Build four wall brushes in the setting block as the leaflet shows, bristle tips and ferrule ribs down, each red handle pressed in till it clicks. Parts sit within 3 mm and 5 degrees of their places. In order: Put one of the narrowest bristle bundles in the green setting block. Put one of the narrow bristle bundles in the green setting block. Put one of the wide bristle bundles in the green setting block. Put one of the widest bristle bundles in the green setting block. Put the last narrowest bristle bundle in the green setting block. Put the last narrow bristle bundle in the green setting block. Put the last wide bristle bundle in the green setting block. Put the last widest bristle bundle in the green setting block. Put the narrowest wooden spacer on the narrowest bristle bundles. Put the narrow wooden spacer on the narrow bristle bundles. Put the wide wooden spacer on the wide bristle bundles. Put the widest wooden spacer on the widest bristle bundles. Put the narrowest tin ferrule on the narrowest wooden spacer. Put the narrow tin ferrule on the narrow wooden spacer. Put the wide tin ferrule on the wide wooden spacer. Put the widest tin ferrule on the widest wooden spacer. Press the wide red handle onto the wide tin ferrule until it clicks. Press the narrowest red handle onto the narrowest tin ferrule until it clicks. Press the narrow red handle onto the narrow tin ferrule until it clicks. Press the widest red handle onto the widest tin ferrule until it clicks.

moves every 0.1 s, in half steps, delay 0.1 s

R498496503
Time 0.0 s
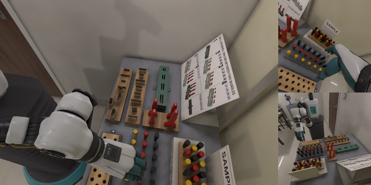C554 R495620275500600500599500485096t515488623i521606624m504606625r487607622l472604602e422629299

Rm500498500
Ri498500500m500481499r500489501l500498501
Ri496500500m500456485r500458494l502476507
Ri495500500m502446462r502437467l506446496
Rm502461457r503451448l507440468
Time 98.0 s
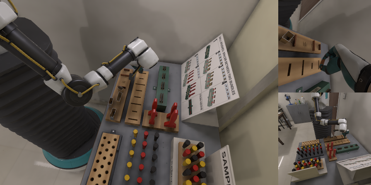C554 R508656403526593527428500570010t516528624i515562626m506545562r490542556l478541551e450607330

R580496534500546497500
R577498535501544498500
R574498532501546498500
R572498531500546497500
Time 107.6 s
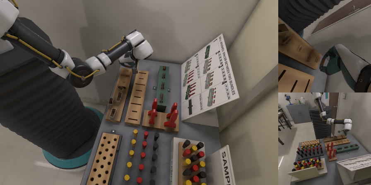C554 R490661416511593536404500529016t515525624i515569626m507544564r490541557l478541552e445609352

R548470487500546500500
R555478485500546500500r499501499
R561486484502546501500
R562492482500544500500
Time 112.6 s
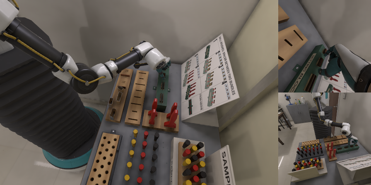C554 R541659401539592497507501600035t515513625i515581626m507544570r490540561l478540555e453606341

R446494481499456502500r500500502l500500502
R438494479500454503500r500500502
R432496477502454501500r500500502l500500501
R426496475502454501500r500500502l500500501
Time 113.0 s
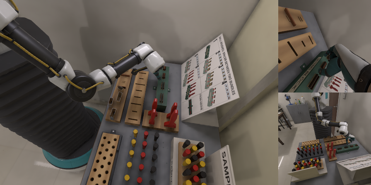C554 R532659398538592507480501598034t515513625i515581625m507544574r490540564l479539558e452606332

R421496474500454500500
R420496473499456502500
R417498473499454502500
R417498473500454503500
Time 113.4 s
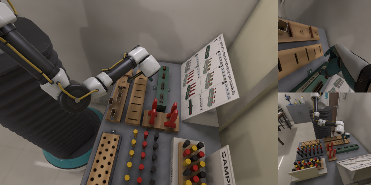C554 R517658394535592518452501588034t515513625i515581625m507544574r490540566l478539559e450605321

R418498475500454503500
R421498474499454502500
R424502477499454502500
R429506478499454502500
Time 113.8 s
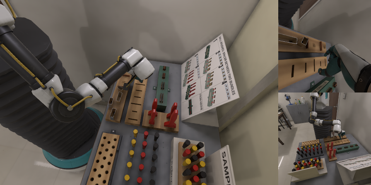C554 R502658389527592527428501570034t515513625i515581625m507544574r490540566l478539559e447603312

R435512480499456502500
R441514482499456502500
R449516484499454502500
R459516488499454502500
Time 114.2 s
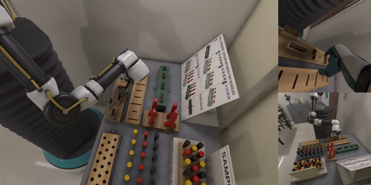C554 R489661385518593533411501545034t515513625i515581625m507544574r490540566l478539559e444604310

R472514494499458502500
R482510497499466502500
R493502499499478502500
hold
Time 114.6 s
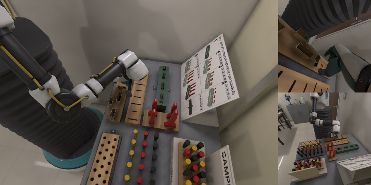C554 R482664383508593537402501520034t515513625i515581625m507544574r490540566l478539559e443607315

hold
hold
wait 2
R500498503
hold
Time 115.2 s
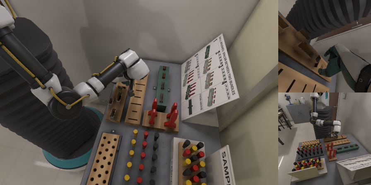C554 R482664383506593537401500515034t515513625i515581625m507544574r490540566l478539559e443607317

hold
hold
R497518500
R497538500500502500500
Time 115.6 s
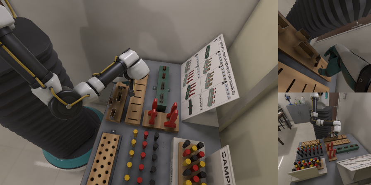C554 R482664383506593537401500515034t515513625i515581625m507544574r490540566l478539559e443607317

R497540500
R499524502
hold
hold
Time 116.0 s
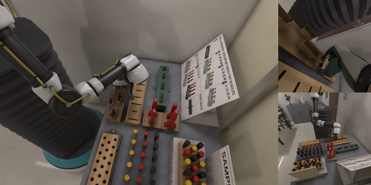C554 R482671383506593537401500516034t515513625i515581625m507544574r490540566l478539559e442609320

hold
Rt500506500i500494500
Rt500502500i500498500
R498498499t501509499i501491499m500500499r500500499l501501499
Rt500504500i500495500m500500501r500500501l501500501
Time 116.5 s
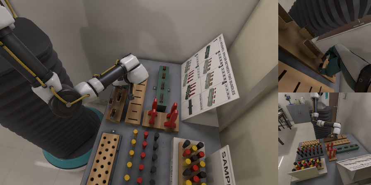C554 R482671383506593537401500516029t515516625i515577625m507544574r490540566l478539559e442609320

Rt500499500i500499500r500500501
R499498502t501507499i501493499m499500500r500500499l500501500
Rt502516497i502485497m500500497r500500497l500500498
Rt502522495i503479495l501500497
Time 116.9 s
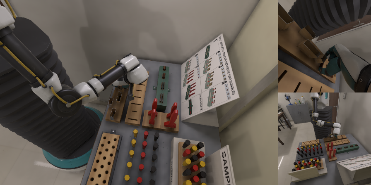C554 R482671383506593537401500516026t515518624i515574625m506544574r490540566l479539559e442609320

Ri502480495m500500497r500500497l501500497
Rt502522495i502478495m500500497r500500497
Rm500500497r500500497l500500498
Rm500500497r500500497l500500498
